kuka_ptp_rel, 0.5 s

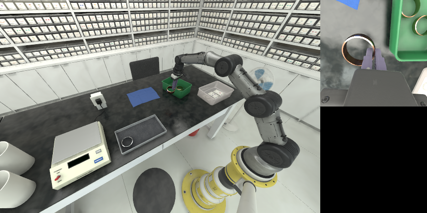R joints -1 44 13 52 -2 60 -8, 630 6 930, 19 -3 -98, 17 -98 6, 5. Camera 71 459 1410, 62 -36 -69, -51 -86 0

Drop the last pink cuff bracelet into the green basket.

PTP_REL {A1 9.92, A2 10.00, A3 -5.19, A4 -11.49, A5 2.20, A6 3.56, A7 -10.94}
GRIP(0.0)
